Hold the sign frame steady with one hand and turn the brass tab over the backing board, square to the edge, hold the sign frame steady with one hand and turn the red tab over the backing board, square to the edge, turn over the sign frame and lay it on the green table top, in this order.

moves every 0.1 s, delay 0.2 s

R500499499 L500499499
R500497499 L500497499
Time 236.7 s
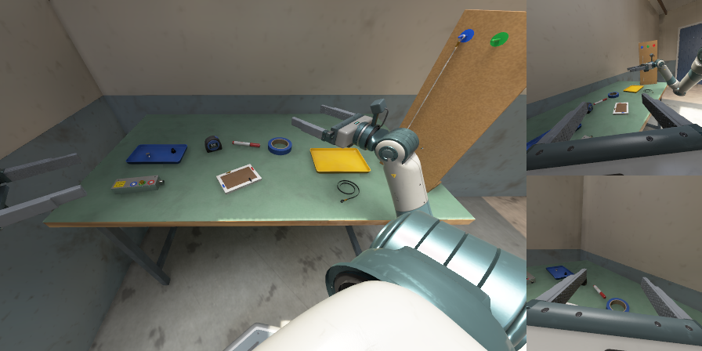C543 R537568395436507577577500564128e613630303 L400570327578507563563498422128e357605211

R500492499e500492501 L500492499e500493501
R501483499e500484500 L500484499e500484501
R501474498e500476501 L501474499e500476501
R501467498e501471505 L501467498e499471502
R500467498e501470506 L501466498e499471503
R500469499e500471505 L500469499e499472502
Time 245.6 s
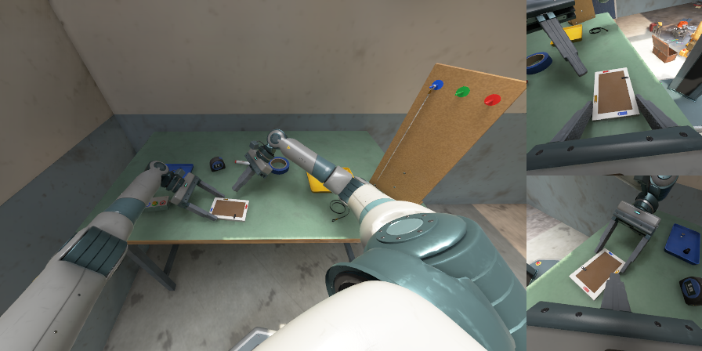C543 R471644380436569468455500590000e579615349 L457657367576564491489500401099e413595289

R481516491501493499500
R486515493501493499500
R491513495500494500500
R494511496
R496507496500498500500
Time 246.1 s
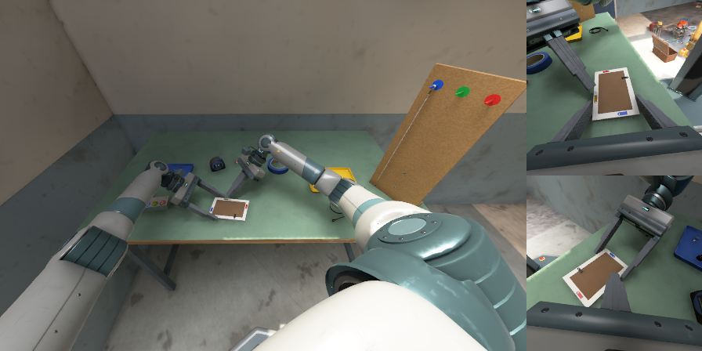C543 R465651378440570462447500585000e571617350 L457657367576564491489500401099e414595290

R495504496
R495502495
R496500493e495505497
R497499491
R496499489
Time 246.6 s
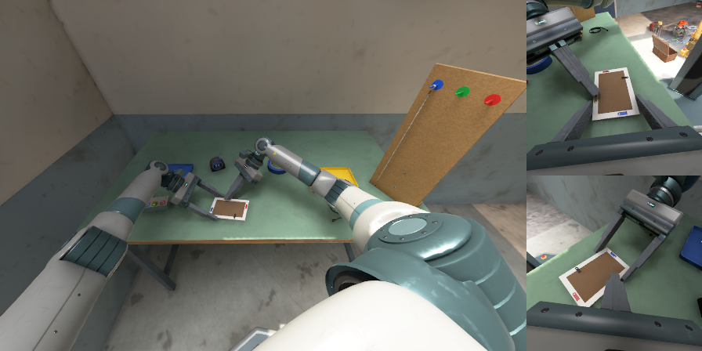C543 R463654376441570460445500583000e568618350 L457657367576565491489500401099e413595289

R495500489
R493500490
R492501491
R492500494
R493500496
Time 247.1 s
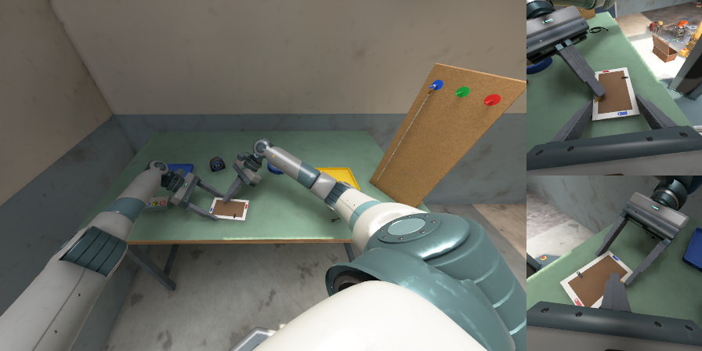C543 R461654373441570461445500583000e568620348 L456657367576565491489500401099e413595290

R495500497
hold
R498499498
hold
R500496499
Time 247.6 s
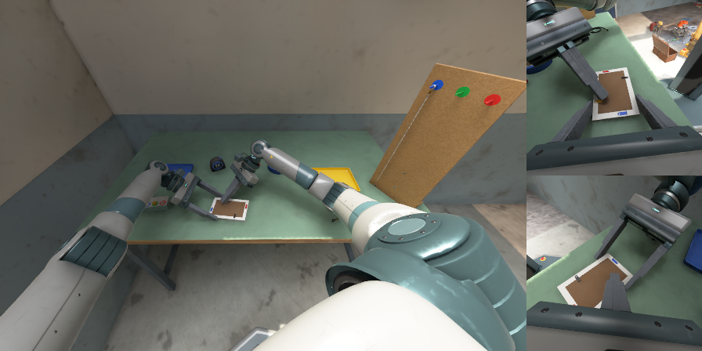C543 R459654372441570461445500584000e567620348 L457657367576564491489500401099e413595290

R502493499501501500500
R510485499501507500500
R520479499500513500500
R536478498500519500500
R549481496500521500500
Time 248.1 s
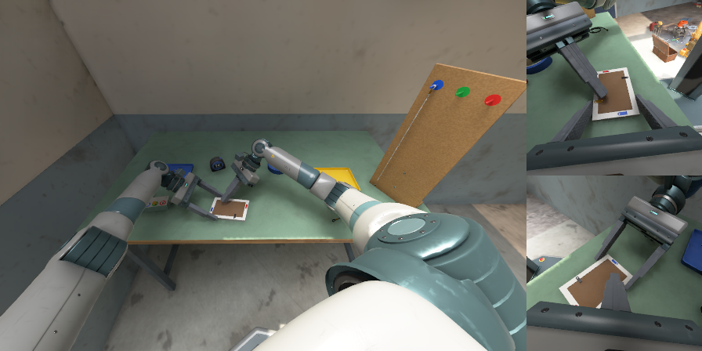C543 R461651372439570463448500586000e568620348 L457657367576564491489500401099e414595289

R555488495500521500500
R553494495500519501500e565491470
R544503496500519501500
R533509497500518500500
R520508498499513500500
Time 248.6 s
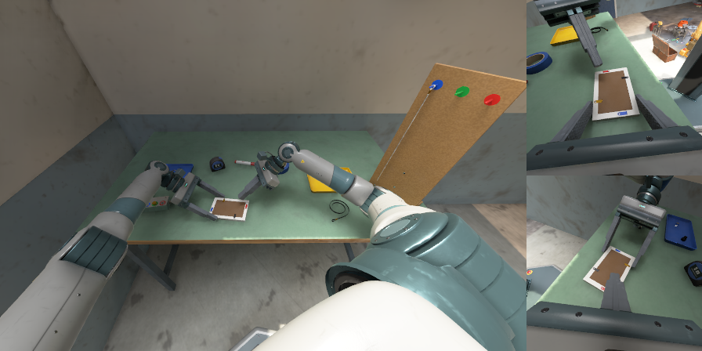C543 R480646371431570482475500597000e594617340 L456657367576564491489500401099e413595290

hold
hold
hold
hold
R497504498
R495509498
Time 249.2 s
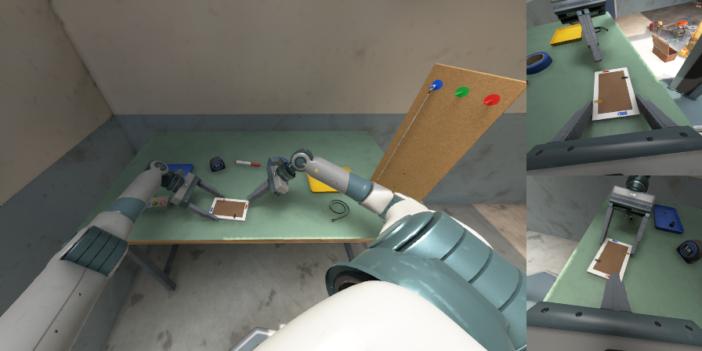C543 R487648371429570492489500599000e605616332 L456657367576565491489500401099e413595290

R493511498501500500500
R494510498
R495508498
R496507498
R495504498
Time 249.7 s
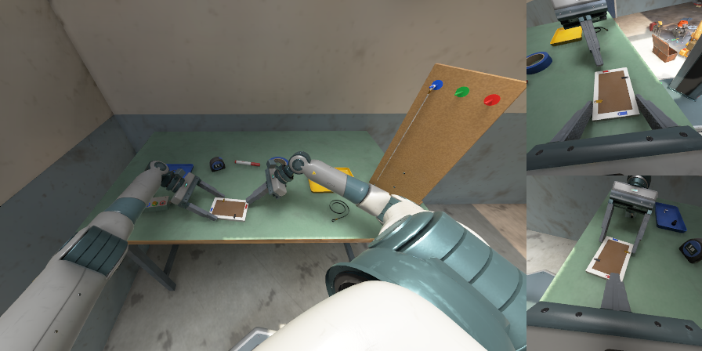C543 R485652371429570492489500599000e604618331 L456657367576565491489500401099e413595290

R494502498
R493500499
R491499499
R490499498
R490500496
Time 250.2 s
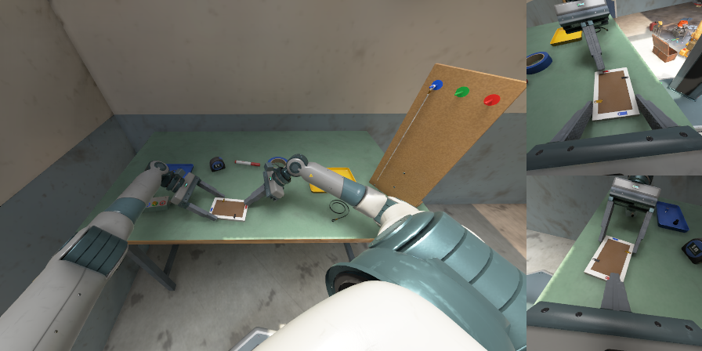C543 R483654371429570492489500599000e602619331 L456657367576565491489500401099e413595290

R491500494
R492500493
R493500493
R495499494
R497499495
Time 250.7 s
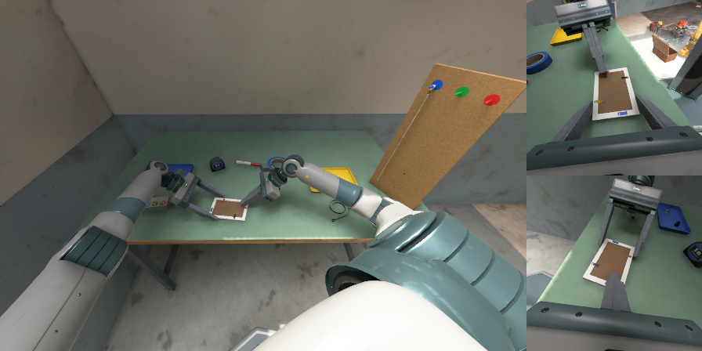C543 R479654370429570492489500599000e599621332 L456657367576565491489500401099e413595290

R498499496
hold
R499498497
R500496498
R502493498
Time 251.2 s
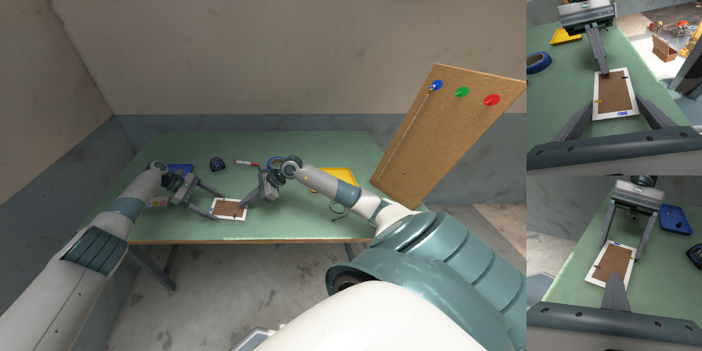C543 R478654368429570492489500599000e599621332 L456657367576565491489500401099e413595290

R505487499
R509482500
R512477501
R513475501
R509481499
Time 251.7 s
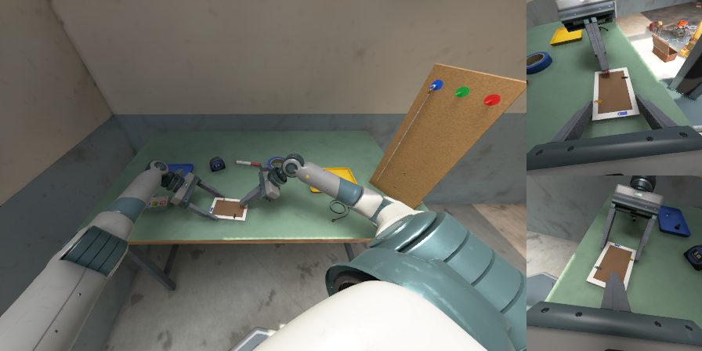C543 R479651368429570492489500599000e600620332 L456657367576564491489500401099e414595290

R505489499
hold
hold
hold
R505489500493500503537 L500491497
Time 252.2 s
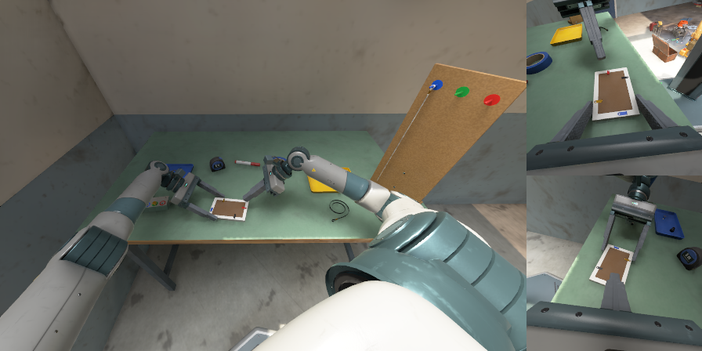C543 R483644368429570492489500599000e603616334 L456657367576565491489500401099e413595290

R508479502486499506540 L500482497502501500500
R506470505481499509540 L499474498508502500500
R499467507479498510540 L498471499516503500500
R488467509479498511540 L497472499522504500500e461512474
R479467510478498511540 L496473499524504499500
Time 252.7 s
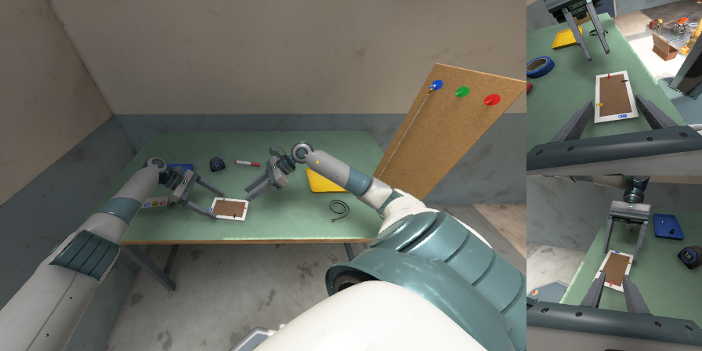C543 R485638370425564482488514598055e604614334 L456652367575566493488504401100e409595288

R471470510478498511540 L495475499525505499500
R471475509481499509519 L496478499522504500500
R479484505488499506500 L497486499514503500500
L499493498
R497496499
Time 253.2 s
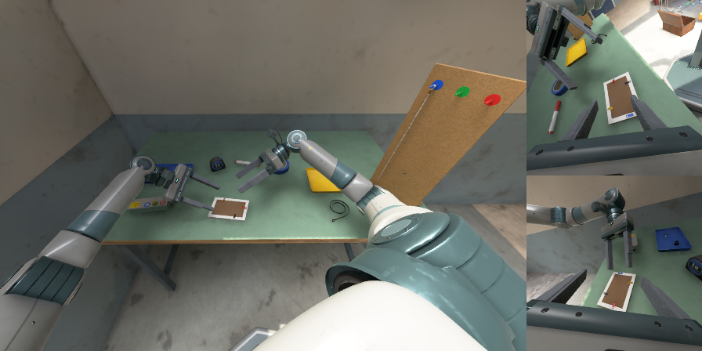C543 R476626374418544463481540590128e592617341 L455642368575566511482536408077e395601276

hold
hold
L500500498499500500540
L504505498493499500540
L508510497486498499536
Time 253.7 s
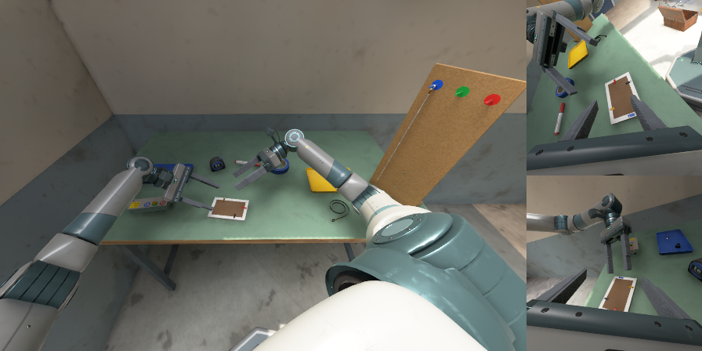C543 R474625375417541462480542588128e589618342 L455641368575565512481538410078e393601275

L512513497481496499500
L513515497479496499500
L513517497478496499500
L512518497479496500500
L510520497484497500500
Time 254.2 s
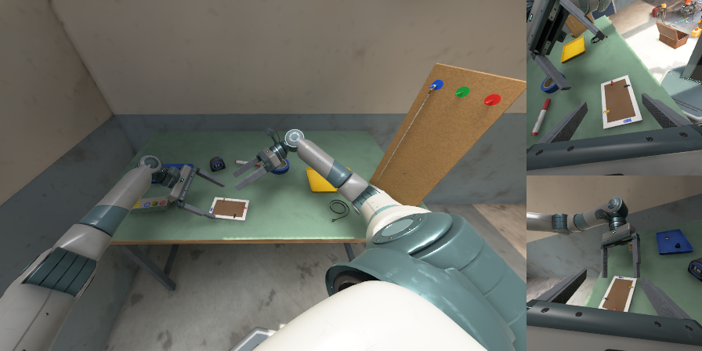C543 R474625374417541462480542588128e589618342 L458646367576565501485518403128e399599280

L508522497490498500500
L504521496
L502517497
hold
L500504498
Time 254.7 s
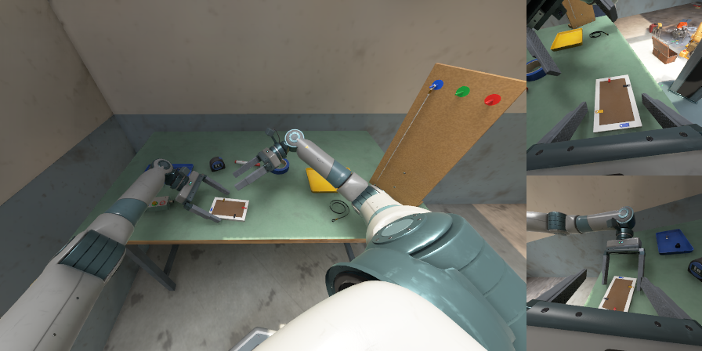C543 R474625374417541462480542588128e589618342 L462655367577564491488500401128e412596288

hold
L500499497500500501460
L500498498500500501460
L500498498500500500460
L500498498500500500478
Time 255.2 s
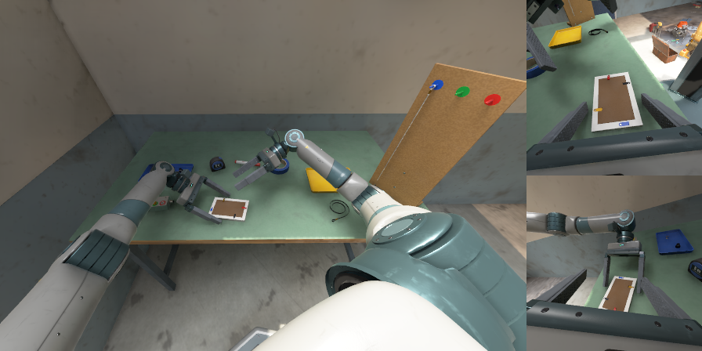C543 R474625374417541462480542588128e589618342 L462657367576564491488500401110e414597289

hold
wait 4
L500498496
hold
hold
hold
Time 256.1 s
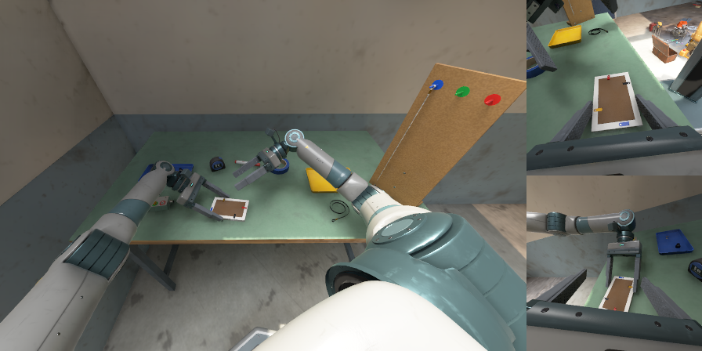C543 R474625374417541462480542588128e589618342 L462657367576564491488500401099e414597289

hold
R513490505498500503500 L500490498
R525481511495501506500 L500481498502500500500
R533470517492502511500 L499474499509502500500
R529466516490503514500 L500472499516504500500
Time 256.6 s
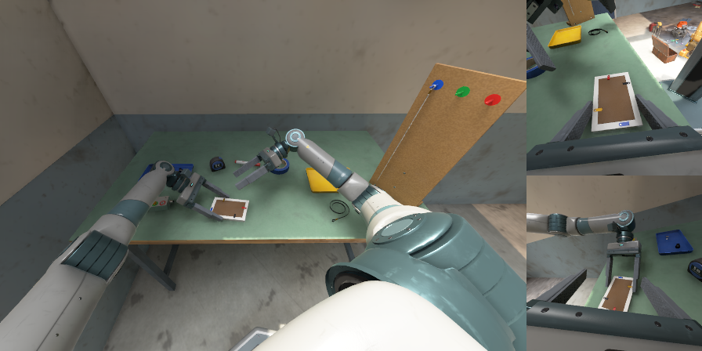C543 R476624375417540461480543588128e589618342 L462656366576564491488500401099e413597288

R507470508489503515500 L499472499522505499500e468508481
R483478497489502514500 L499473499524506499500
R467488489492502511500 L498475500524506499500
R465494486494501508500 L498477500524506499500
R476497489 L498477501525506499500
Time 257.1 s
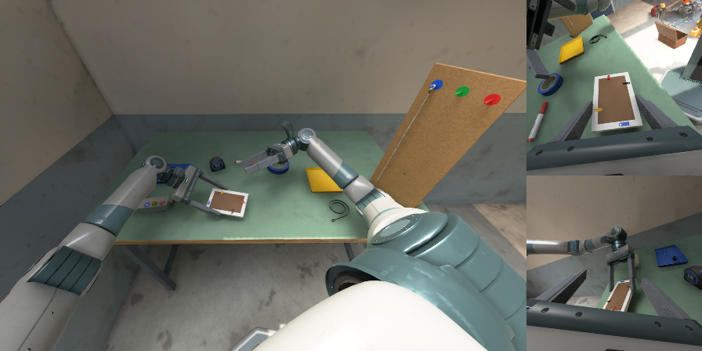C543 R480613379410518460474551582128e591619339 L461645367575566503482524405099e401600281

L499478501525506500500
L498479501525506500500
R499499498 L498481500525506500500
L497482501525506500500
L497483500525506500500
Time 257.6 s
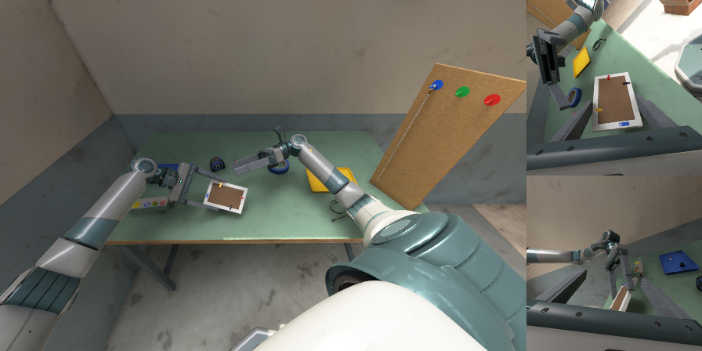C543 R473612377409512460472553580128e585624338 L461637368576562519475555421099e393604273

L497483501524506500500
L497484501524506500500
L497485501525506500500
L497485501525506500500
L497486501525506500500
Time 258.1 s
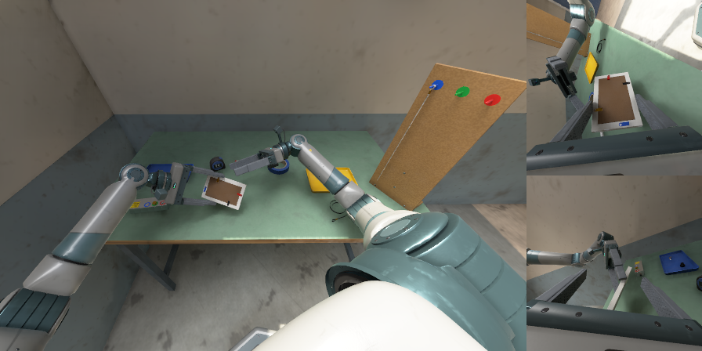C543 R473613377409512460472553580128e585624338 L460630369578554533468579447099e389609266

L497486501525506500500
L497487501525506499500
L497487500525505499500
L496487500525505500500
L496487500525505500500
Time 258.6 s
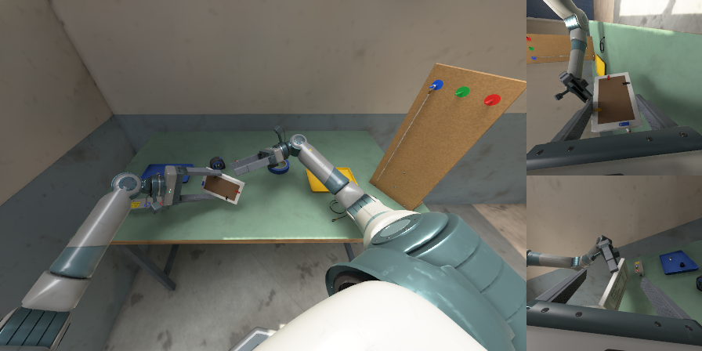C543 R473613377409512460472553580128e585624338 L458625370581540543465592481099e389616260

L496487501525506500500
L497488501524506500500
L497488500524506500500
L496488500525505500500
L496488500525505500500
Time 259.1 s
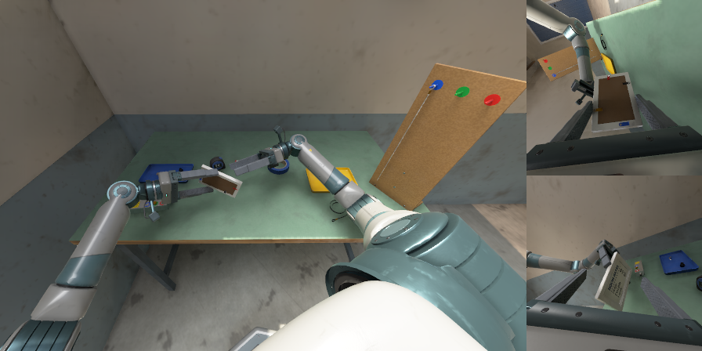C543 R473613377409512460472553580128e585624338 L457620371585524547465592517099e393623256

L497487500525505500500
L497487500525506500500
L497486499525506500500
L497485499525506500500
L496486499525505500500
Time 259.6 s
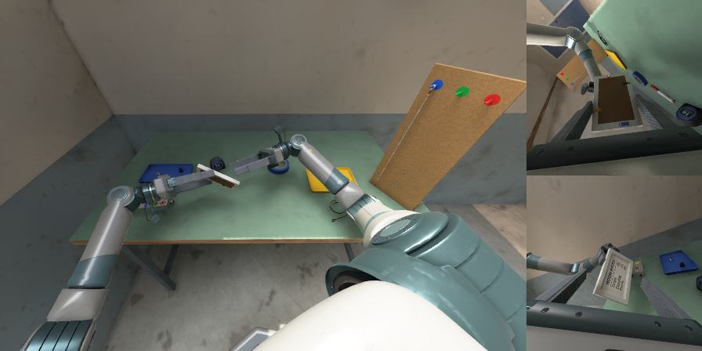C543 R473613377409512460472553580128e585624338 L456616372589508546467580551099e399627256

L497485499525505500500
L497485499523505500500
L498488499517504500500
hold
hold
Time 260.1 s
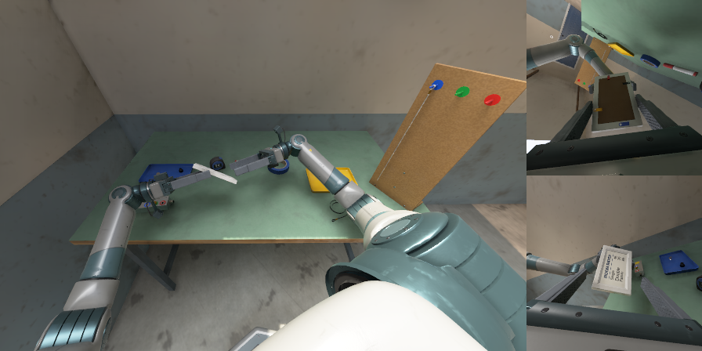C543 R473613377409512460472553580128e585624338 L454610372592493539472557577099e405627261

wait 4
L500499499
hold
L500499499
hold
hold
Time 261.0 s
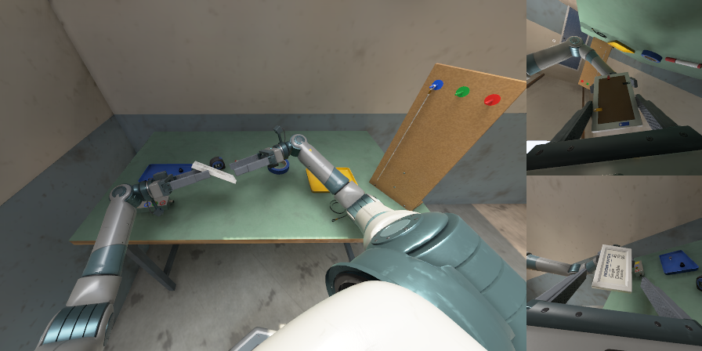C543 R473613377409512460472553580128e585624338 L454610372592491537473553580099e406626263

R491500495500501500500
R483501491
R477502488
R477501489
R481501490
R487500493
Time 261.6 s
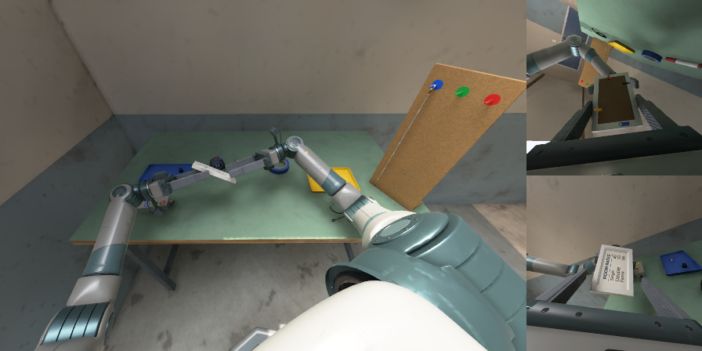C543 R468613375409512461473553580128e584625337 L454610372592491537473553580099e406626263

R493500495
hold
hold
R499499498500501500460
R499499498500501500460
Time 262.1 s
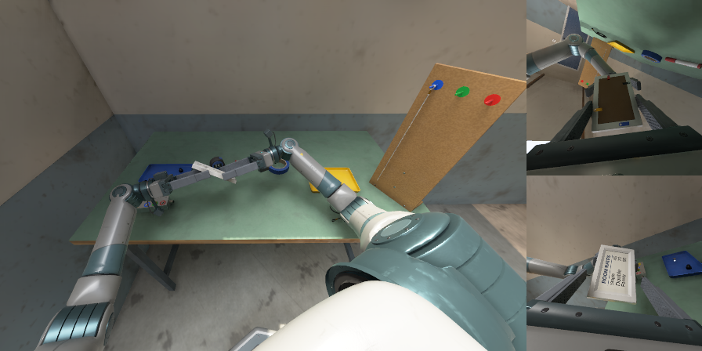C543 R464614373409512461473553580128e581627337 L454610372592491537473553580099e406626263

R500499498500500500460
R500498498500500500478
hold
hold
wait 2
L500499499500500501529
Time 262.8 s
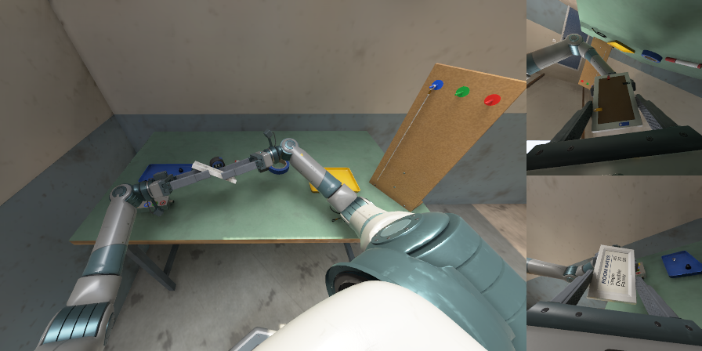C543 R463614373408512462473553581099e581627337 L454610372592491537473553580099e406626263

hold
R500499499
hold
L493499495e494497499
L482500491e489497495
R499504500503500498500 L468502485e482496491
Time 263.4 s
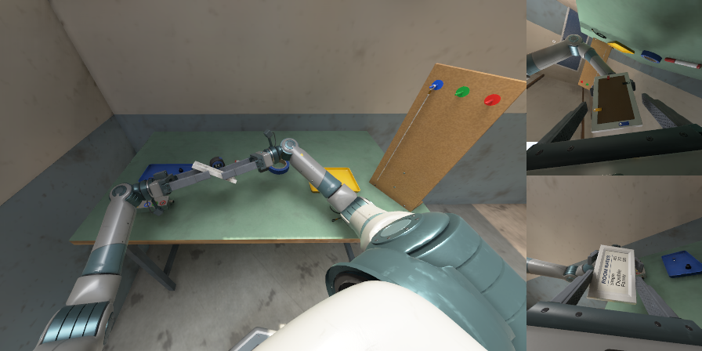C543 R464614373408512462473553580099e581627337 L454610372593492537472553580128e406625263

R497513502508502494500 L456503481e479496489
R495521505513503490500 L450503479e476494488
R494525507516504488500 L450503478e477493489
R494525509517504487500 L459502482e482493492
R494525509518504486500 L475501488e489495496
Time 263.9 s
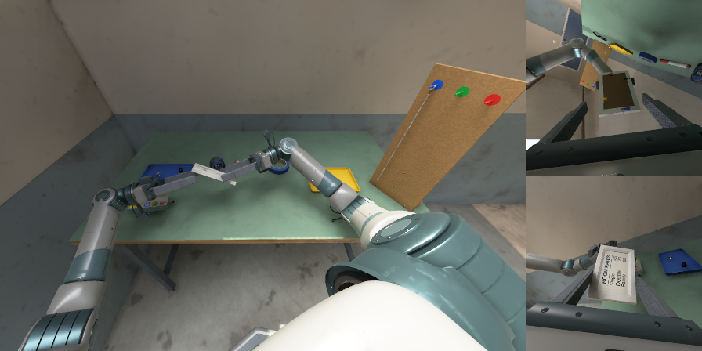C543 R463618373409519464477549584099e582626338 L442611367592492537472553580128e399624259

R493525509518504486500 Le496496500
R493526509519504486500
R493529508518504486500e495495507
R494533507519504486500
R495538505518504486500
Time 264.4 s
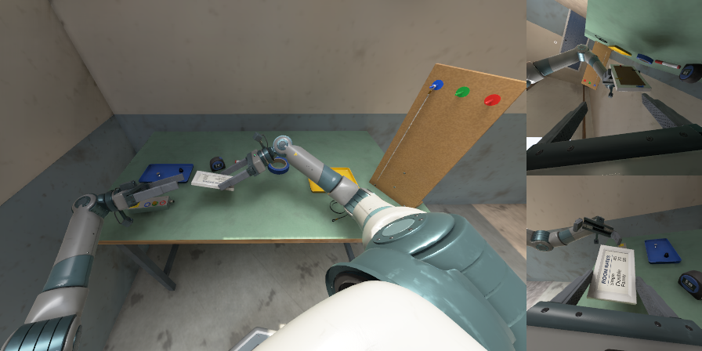C543 R460629378413544477490529595099e583621342 L431612363592492537472553580128e394623256

R495542503517504487500
R496542502515503489500
R498539500511502492500
R499532499507501495500
R500524499
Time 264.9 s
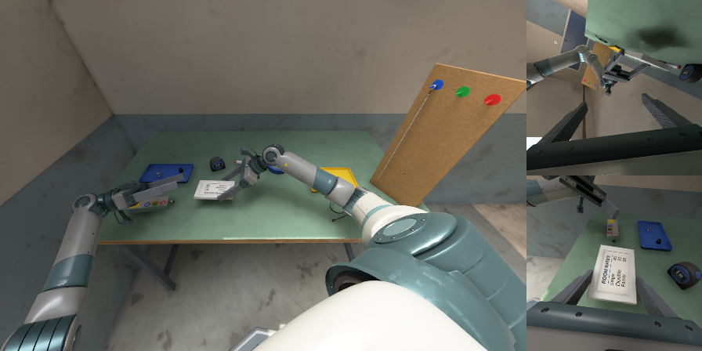C543 R458645380423564495498506600099e582621343 L431612363593492537472553580128e394623256

R500517499
R500511499
R500506499
hold
hold
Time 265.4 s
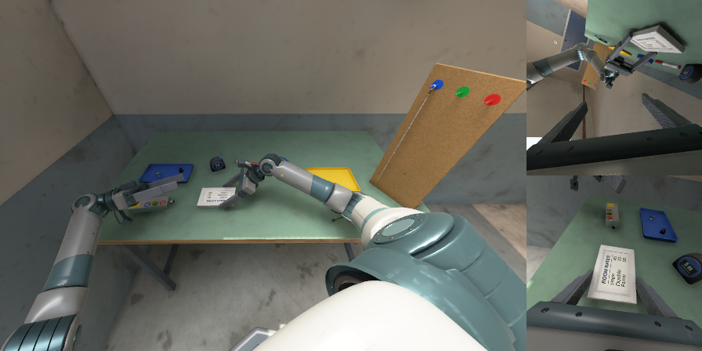C543 R457656380426567500499500600099e581624340 L431612363593492537472553580128e394623256

hold
R500499499500500499529
hold
R500499499
hold
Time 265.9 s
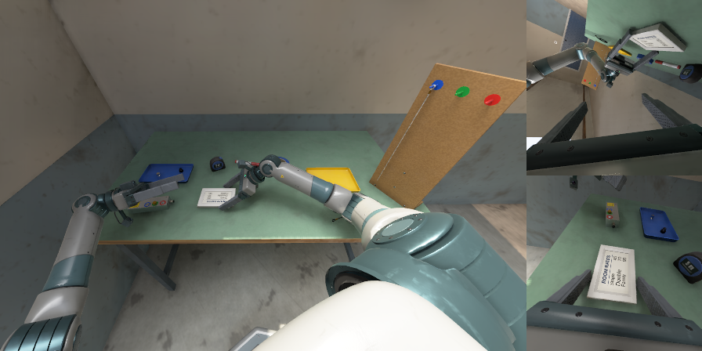C543 R457656381426567500499500600123e581624340 L431612363593492537472553580128e394623256

R500497498
R500487498
R500475499
R500461499
R499453499
R499450498
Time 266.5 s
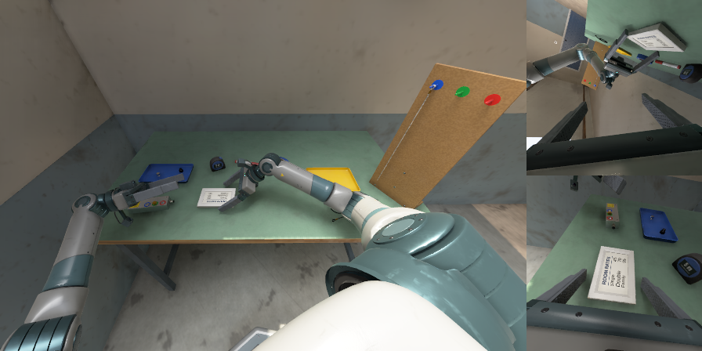C543 R458653380426567500500500600128e581623341 L431612363593492537472553580128e394623256

R500453498
R500466498
hold
hold
hold
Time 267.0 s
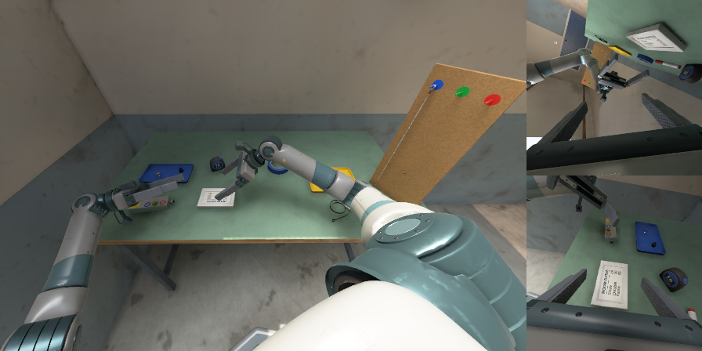C543 R458635381426568500500500600128e581616347 L431612363593492537472553580128e394623256

hold
hold
hold
hold
hold
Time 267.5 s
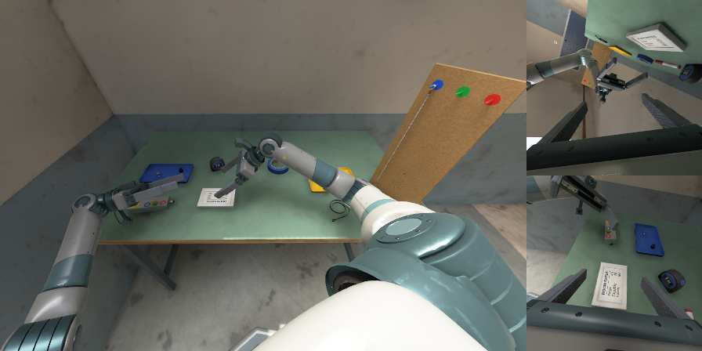C543 R457634380426567500499500600128e581616348 L431612363593492537472553580128e394623256

hold
hold
hold
hold
hold
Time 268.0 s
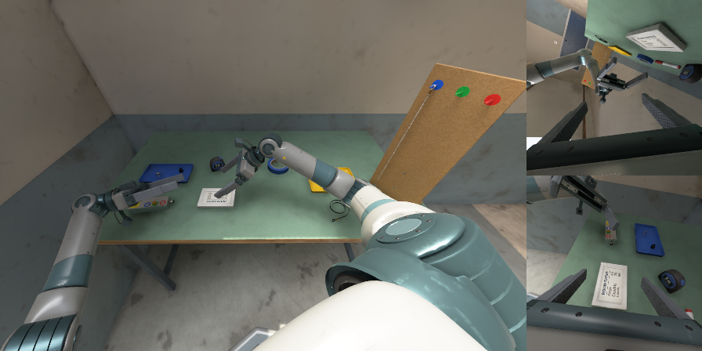C543 R457634380426567500499500600128e581616348 L431612363593492537472553580128e394623256

done
